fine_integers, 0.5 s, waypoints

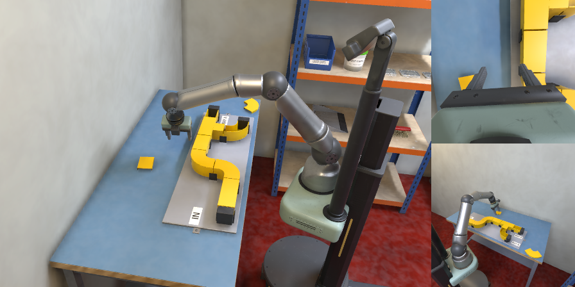R 591 208 115, 14 -36 -92, -92 -40 2, 75. Base. Camera -139 1255 980, 39 -72 -58, -87 -49 3
59141,20820,11466,24045,-15706,4636,7475,0,0,0

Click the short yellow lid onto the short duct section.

67156,29377,8444,26127,-15599,2055,7475,-29,-4,-4
